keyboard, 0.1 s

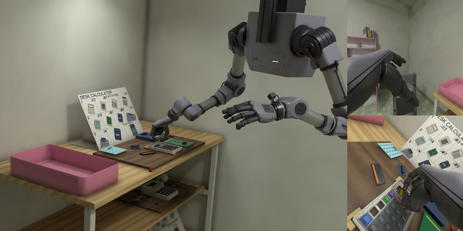R -34 593 2084, -1 100 -3, -98 0 19, 0, tips 14 38 109, 21 53 110, 5 45 63, -12 42 56, -28 40 51. L 222 308 1393, -80 59 14, 50 52 69, 96, tips 15 12 123, 26 -105 124, 5 -106 125, -16 -106 122, -40 -102 103. Base. Camera 1433, 1 21 98, 100 -7 0

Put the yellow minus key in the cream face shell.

R> d10 f1 s10 e7
